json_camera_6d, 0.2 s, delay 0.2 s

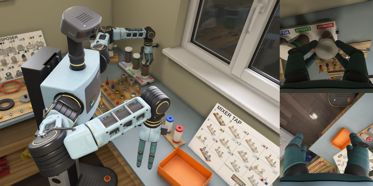R 26 194 815, -8 78 63, 17 -61 77, 112, tips 19 -66 131, 19 66 131, -19 66 131, -19 -66 131. L 45 -231 1699, -8 77 63, 44 59 -68, 41, tips 19 29 130, 19 -28 131, -19 -29 131, -19 29 131. Base. Camera 1061, 8 -77 -63
{"right": {"position": [0.026, 0.194, 0.815], "rotation": [-0.982, -0.171, 0.084, 0.172, -0.608, 0.775], "gripper": 0.112, "thumb": [0.019, -0.066, 0.131], "index": [0.019, 0.066, 0.131], "middle": [-0.019, 0.066, 0.131], "ring": [-0.019, -0.066, 0.131]}, "left": {"position": [0.045, -0.231, 1.699], "rotation": [0.896, -0.218, 0.388, 0.437, 0.593, -0.676], "gripper": 0.041, "thumb": [0.019, 0.029, 0.130], "index": [0.019, -0.028, 0.131], "middle": [-0.019, -0.029, 0.131], "ring": [-0.019, 0.029, 0.131]}, "base": [0.000, 0.000, 0.000]}

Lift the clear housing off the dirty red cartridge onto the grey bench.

{"right": {"position": [0.026, 0.195, 0.814], "rotation": [-0.982, -0.170, 0.086, 0.173, -0.609, 0.774], "gripper": 0.112, "thumb": [0.019, -0.066, 0.131], "index": [0.019, 0.066, 0.131], "middle": [-0.019, 0.066, 0.131], "ring": [-0.019, -0.066, 0.131]}, "left": {"position": [0.044, -0.233, 1.696], "rotation": [0.201, -0.603, 0.772, 0.976, 0.188, -0.108], "gripper": 0.026, "thumb": [0.019, 0.008, 0.124], "index": [0.019, 0.003, 0.118], "middle": [-0.019, 0.003, 0.118], "ring": [-0.019, -0.003, 0.118]}, "base": [0.000, 0.000, 0.000]}
